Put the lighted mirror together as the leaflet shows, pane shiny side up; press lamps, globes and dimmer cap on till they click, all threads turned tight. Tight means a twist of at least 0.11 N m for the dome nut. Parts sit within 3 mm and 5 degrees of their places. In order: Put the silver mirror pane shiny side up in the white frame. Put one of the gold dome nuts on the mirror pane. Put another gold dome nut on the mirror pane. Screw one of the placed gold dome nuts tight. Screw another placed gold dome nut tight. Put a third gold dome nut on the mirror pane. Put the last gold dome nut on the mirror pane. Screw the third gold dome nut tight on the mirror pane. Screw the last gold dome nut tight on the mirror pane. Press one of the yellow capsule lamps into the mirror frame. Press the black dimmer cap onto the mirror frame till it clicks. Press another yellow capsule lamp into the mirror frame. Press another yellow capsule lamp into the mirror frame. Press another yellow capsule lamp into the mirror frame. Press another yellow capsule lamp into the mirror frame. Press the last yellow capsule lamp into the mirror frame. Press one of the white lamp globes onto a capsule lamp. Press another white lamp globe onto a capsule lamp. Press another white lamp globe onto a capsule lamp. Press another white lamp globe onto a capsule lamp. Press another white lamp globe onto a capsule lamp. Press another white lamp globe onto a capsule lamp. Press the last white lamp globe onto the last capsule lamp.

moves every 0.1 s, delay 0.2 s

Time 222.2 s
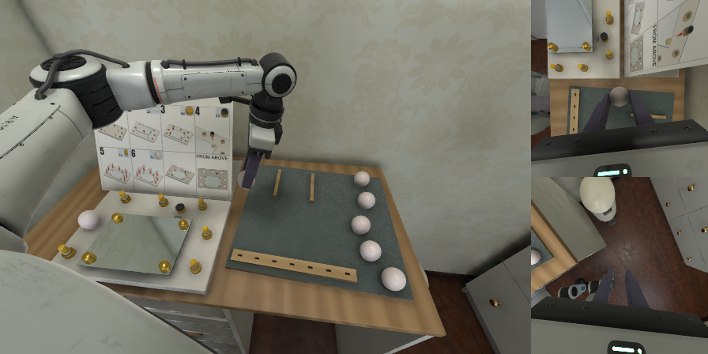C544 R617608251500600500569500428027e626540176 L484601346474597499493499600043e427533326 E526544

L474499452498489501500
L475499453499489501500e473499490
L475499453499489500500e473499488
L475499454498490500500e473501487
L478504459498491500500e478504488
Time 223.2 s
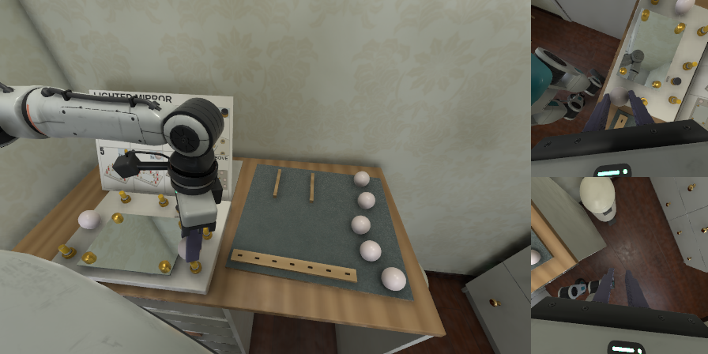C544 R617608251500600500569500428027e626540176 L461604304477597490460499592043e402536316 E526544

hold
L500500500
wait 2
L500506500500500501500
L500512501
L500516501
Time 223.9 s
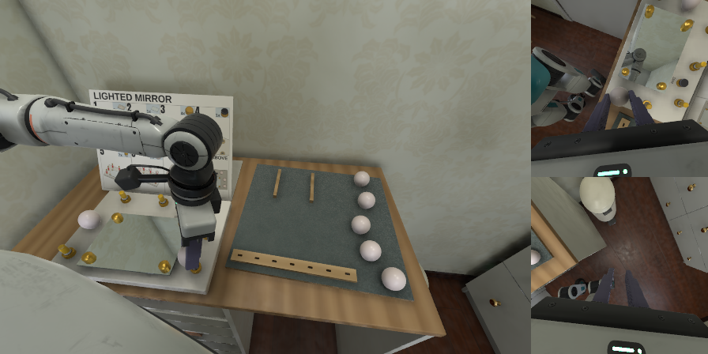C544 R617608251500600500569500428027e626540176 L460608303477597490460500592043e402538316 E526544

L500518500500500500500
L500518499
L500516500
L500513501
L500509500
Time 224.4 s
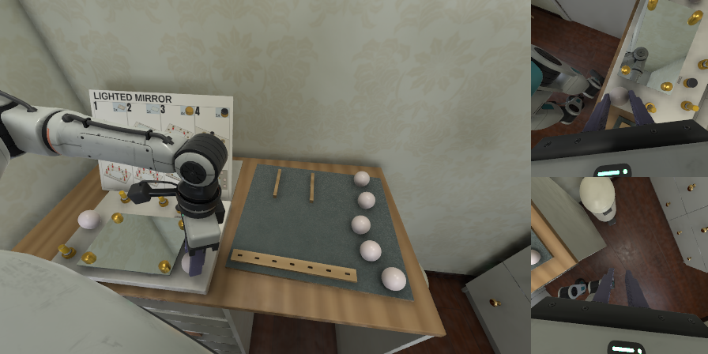C544 R617608251500600500569500428027e626540176 L460617303475596489460500592043e403541316 E526544

L500508500
hold
hold
L500503500
L500498500
hold
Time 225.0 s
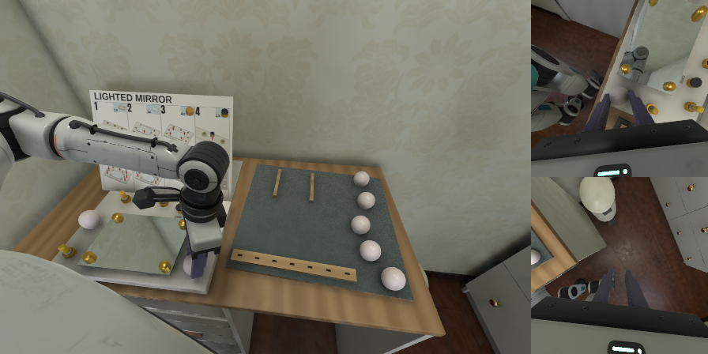C544 R617609251500600500569500428027e626540177 L460619303475596489460500592043e403542317 E526544

L500498500
hold
hold
L500490500
L500479500
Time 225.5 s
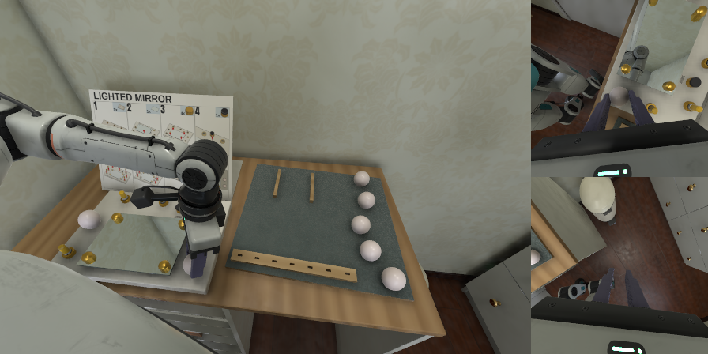C544 R617608251500600500569500428027e626540176 L460618303476596490460500592043e403542316 E526544

L500472502
L501470506
L502479518e502488500
L503490531
L504498539
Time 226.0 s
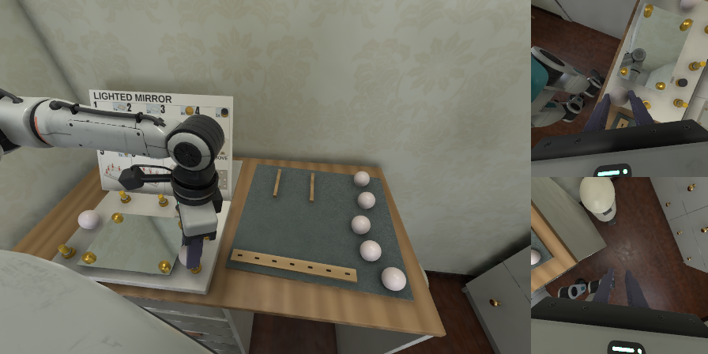C544 R617608251500600500569500428027e626540176 L461607304476597490460500592043e402538316 E526544

L505502540
L504507529
L502511516501500500500
L500508507
L500503502
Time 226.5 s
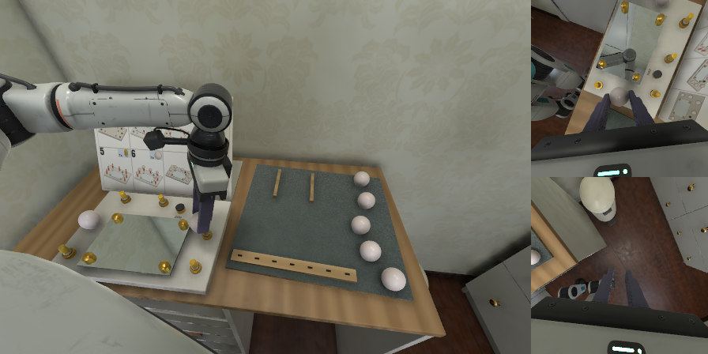C544 R617609251500600500569500428027e626540176 L463607323475596489460500592043e406537318 E526544

hold
hold
hold
L500506500
L500513501500500499500
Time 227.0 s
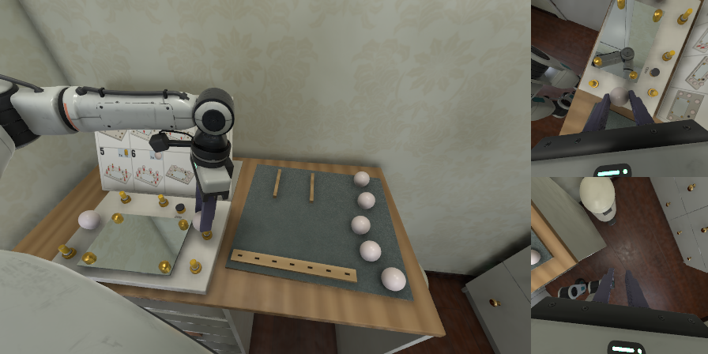C544 R617609251500600500569500428027e626540176 L463608324476596489460500592043e406537318 E526544

L500518501
L500519500
L500518499
L500516500
L500513500
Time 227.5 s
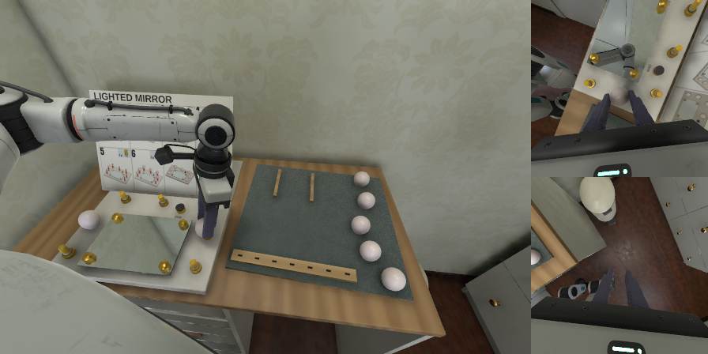C544 R617609251500600500569500428027e626540176 L463617324476597489460500592043e406541318 E526544

L500510500
L500510500
hold
hold
hold
L500504500
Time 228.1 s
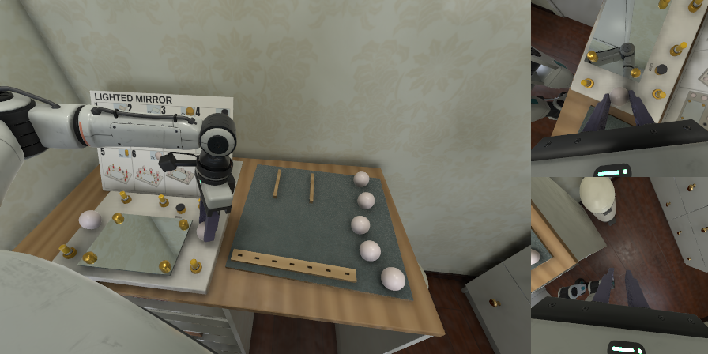C544 R617609251500600500569500428027e626540177 L463619325476596489460500592043e406542319 E526544

L500498500
L500497500
hold
hold
hold
L500490501e501491501
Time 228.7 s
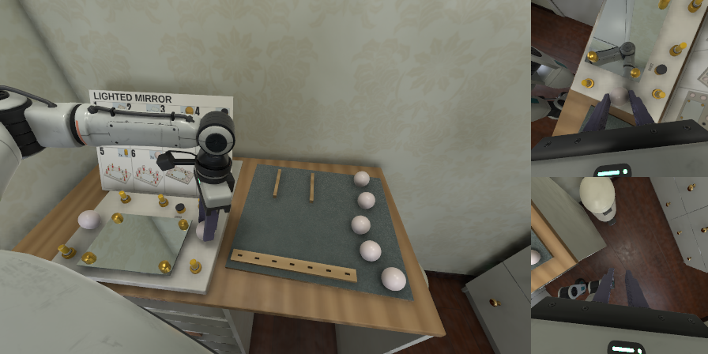C544 R617608251500600500569500428027e626540176 L463618324477597489460500592043e406542318 E526544

L500479501e499488500
L500471502
L498470505
L495479513500505501500
L492491522500511501500
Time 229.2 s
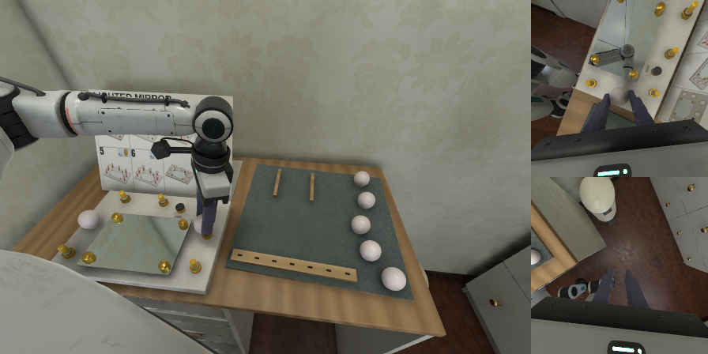C544 R617608251500600500569500428027e626540176 L463609325477597490460500592043e405536317 E526544

L490497530500515500500
L489499535500516500500
L490501532501516500500
L492503527501514500500
L494507519501509500500
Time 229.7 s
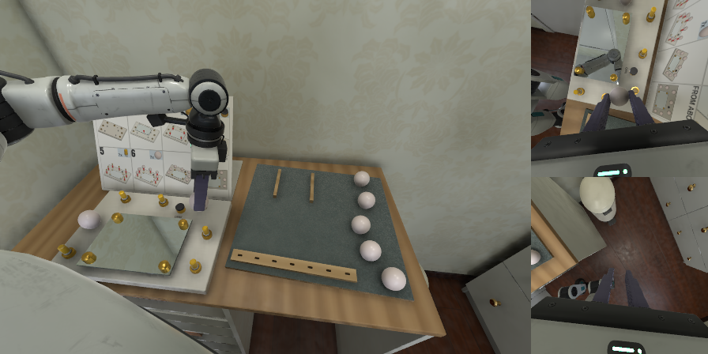C544 R617608251500600500569500428027e626540176 L458604339475597494482501598043e404536317 E526544

L496511512
L498508506
hold
hold
hold
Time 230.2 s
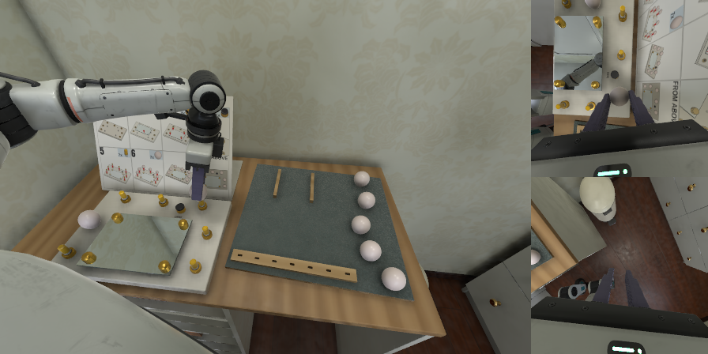C544 R617608251500600500569500428027e626540176 L455608347474597498493500600043e404537317 E526544

hold
L500507499
L500514499
L500519499
L500520500
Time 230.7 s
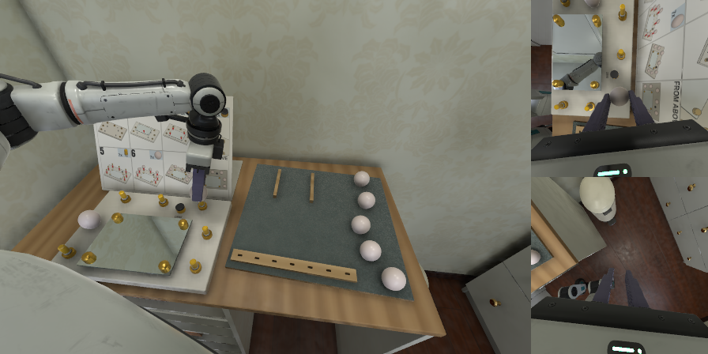C544 R617608251500600500569500428027e626540176 L455610347474597498493500600043e404537317 E526544

L500519500500500500500
L500516500e504503502
L500513501e504501502
L500511501
hold
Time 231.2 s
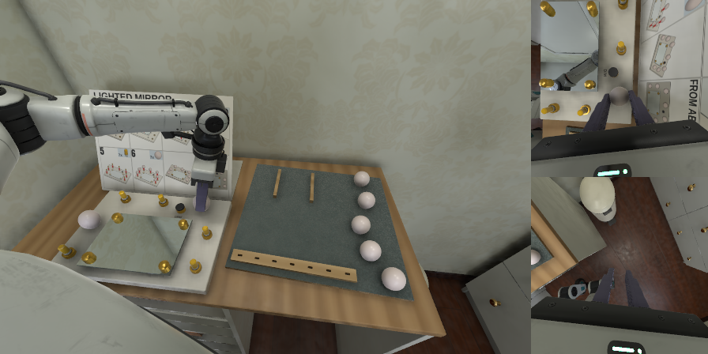C544 R617608251500600500569500428027e626540177 L455619347474596498493500600044e406540318 E526544

hold
L500508500
L500505501
L500501501
L500498501
hold
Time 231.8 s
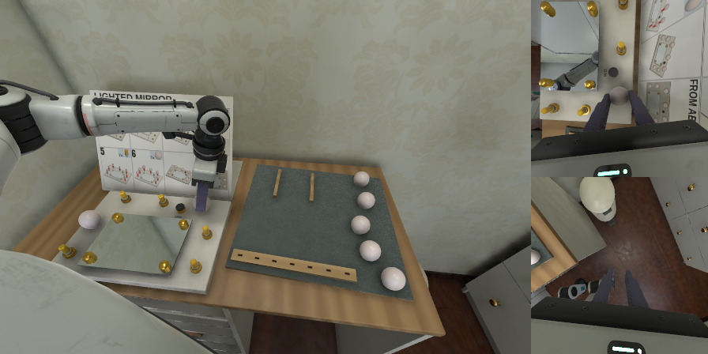C544 R617609251500600500569500428027e626540177 L455619347474596498493500600044e406540318 E526544

L500498500
hold
hold
L500490500
L500480500
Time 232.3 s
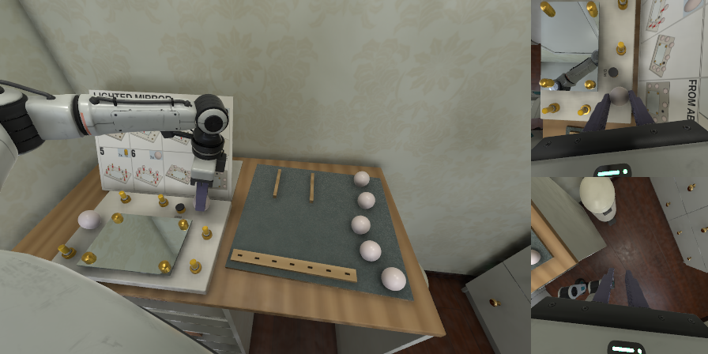C544 R617608251500600500569500428027e626540176 L455619347474597498493500600044e405540318 E526544

L499473500
L495471500
L485478502
L473489503
L463496504
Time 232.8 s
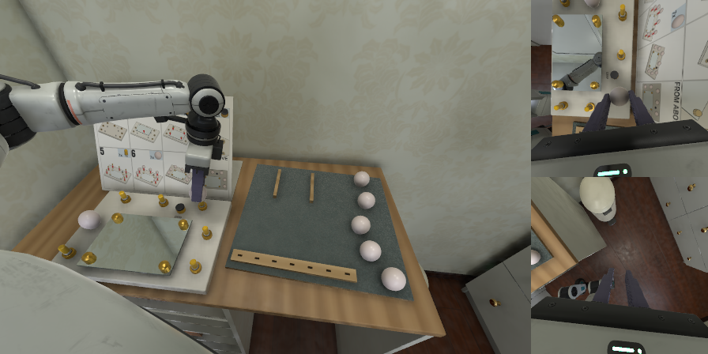C544 R617608251500600500569500428027e626540176 L454606347475597498493500600044e402536316 E526544

L458499505
L457501505
L461503504500501501500
L474507503
L486511502
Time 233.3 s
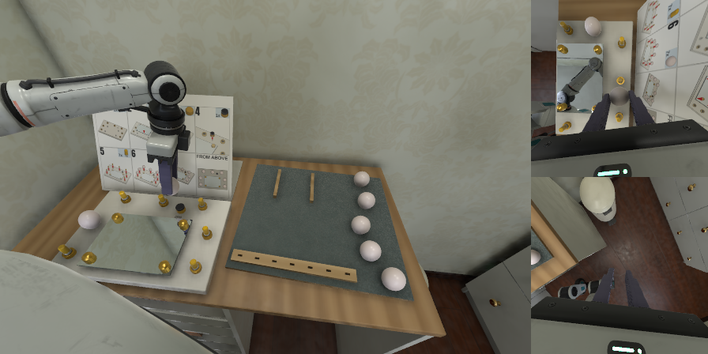C544 R617608251500600500569500428027e626540176 L432605349475597498493500600044e388537305 E526544

L494508501
hold
hold
hold
hold
L500507500
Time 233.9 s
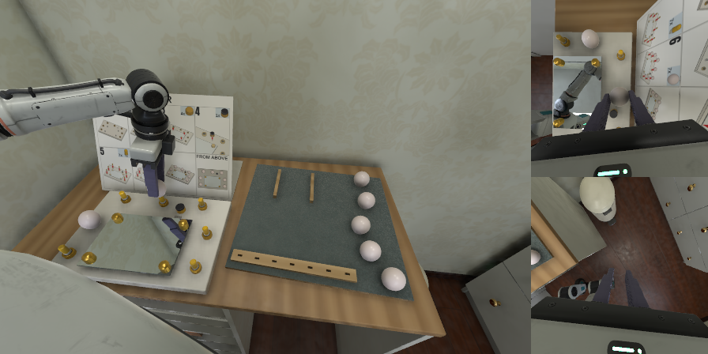C544 R617608251500600500569500428027e626540176 L427608350474596498494500600044e387537303 E526544

L500514499
L500518499
L500519500
L500519500e501500502
L500517500
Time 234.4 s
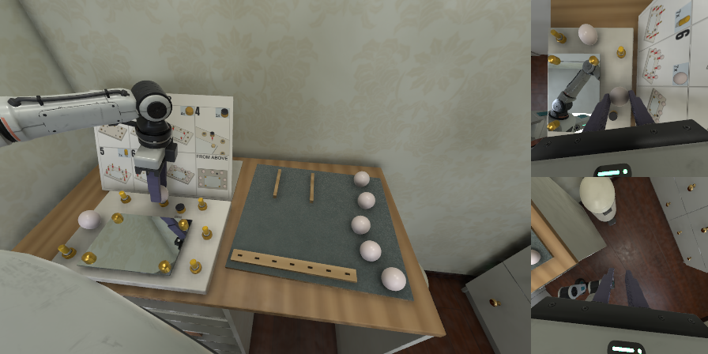C544 R617608251500600500569500428027e626540176 L427614350474596498494500600044e387539304 E526544

L500512501
L500510500
L500511500
hold
hold
